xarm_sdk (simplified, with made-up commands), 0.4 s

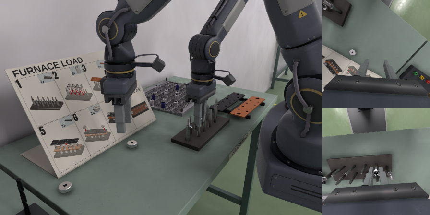R 361 43 76, 0 1 -100, 8 100 1, 16. L 459 292 146, 0 0 -100, -40 92 0, 44. Base. Camera 100 716 418, 47 -79 -39, -86 -51 -1
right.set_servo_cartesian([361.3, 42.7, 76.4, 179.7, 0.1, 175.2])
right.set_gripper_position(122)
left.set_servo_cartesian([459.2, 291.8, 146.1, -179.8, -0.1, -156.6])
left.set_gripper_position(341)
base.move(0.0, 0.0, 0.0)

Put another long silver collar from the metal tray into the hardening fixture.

right.set_servo_cartesian([362.3, 42.6, 39.5, 179.8, 0.0, 175.3])
right.set_gripper_position(238)
left.set_servo_cartesian([459.2, 291.9, 146.0, -179.8, -0.1, -156.6])
base.move(0.1, -0.1, 0.0)
